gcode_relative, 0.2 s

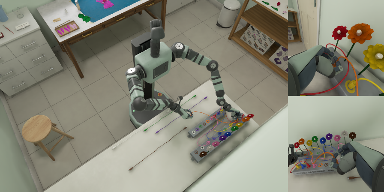R 512 12 176, 31 81 -49, 94 -35 1, 0, tips 14 30 90, 16 44 92, 5 38 55, -8 35 49. L 733 322 56, 82 -33 -47, -33 -94 8, 0, tips 16 -31 90, 17 -45 91, 6 -38 53, -9 -36 47. Base. Camera 856 -630 1570, -43 27 -86, 57 82 -3

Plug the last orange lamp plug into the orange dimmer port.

T1 G91 G1 X0.9 Y0.2 Z-0.5
T2 G91 G1 X3.3 Y1.4 Z12.2 A0.0 B0.0 C0.0 S0.1
